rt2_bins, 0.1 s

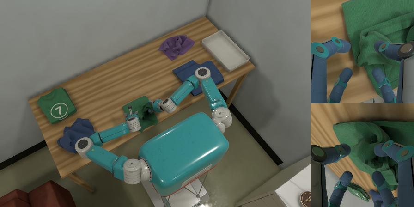R 414 -52 881, 59 18 -79, -41 91 -10, 46, tips 0 -30 123, 30 0 123, 0 29 123, -30 0 123. L 415 108 880, 58 -18 -80, 32 -85 42, 46, tips 0 30 123, 30 0 123, 0 -30 123, -30 0 123. Base. Camera -250 329 2351, 40 -24 -88, -52 -86 0

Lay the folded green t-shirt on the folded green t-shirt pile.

0 130 126 133 127 138 125 163 128 128 128 128 128 128 128 128 128 128 128 128 130 131 133 132 138 124 163 128 128 128 128 128 128 128 128 128 128 128 128 128 128 128
